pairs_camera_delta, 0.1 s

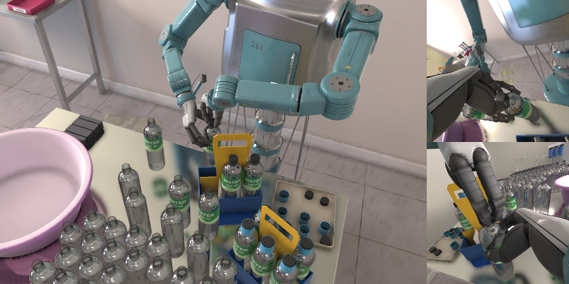R -8 -20 1226, 73 66 17, -42 64 -65, 51, tips 16 14 124, 21 80 125, 4 80 125. L -4 -67 1176, -2 70 71, 45 64 -62, 19, tips 20 -29 124, 19 -65 126, 4 -62 125. Base. Camera 1003, 2 -71 -71

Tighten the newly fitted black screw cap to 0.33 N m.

R: position x=+0 y=+0 z=+0 rotation rx=+0.0 ry=-0.1 rz=-0.2 grip=-15 thumb thumb_x=+1 thumb_y=+29 thumb_z=-7 index index_x=-1 index_y=-18 index_z=-3 middle middle_x=+0 middle_y=-11 middle_z=-2 | L: position x=+0 y=-1 z=+1 rotation rx=-0.7 ry=+8.7 rz=+9.3 grip=-15 thumb thumb_x=-3 thumb_y=-28 thumb_z=-11 index index_x=+1 index_y=+21 index_z=-8 middle middle_x=+1 middle_y=+7 middle_z=-4 | base forward=+0 left=+0 turn_left=+0.0
